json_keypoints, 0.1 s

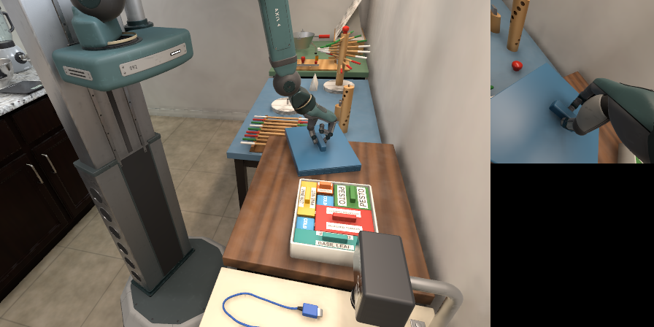R 473 351 54, -2 3 -100, 81 58 0, 6, tips 16 31 124, 16 60 125, 7 45 62. Base. Camera 746 -420 538, -49 65 -58, 83 56 -7
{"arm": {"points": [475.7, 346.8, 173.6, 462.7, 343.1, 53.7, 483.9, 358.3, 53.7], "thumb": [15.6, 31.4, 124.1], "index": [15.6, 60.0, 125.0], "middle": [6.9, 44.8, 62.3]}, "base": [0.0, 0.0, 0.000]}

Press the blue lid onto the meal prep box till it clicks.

{"arm": {"points": [475.5, 346.1, 215.5, 464.9, 344.1, 95.5, 481.1, 355.8, 95.6], "thumb": [16.8, 39.4, 122.0], "index": [16.6, 52.9, 122.7], "middle": [6.9, 44.9, 62.3]}, "base": [-0.2, 0.0, 0.000]}
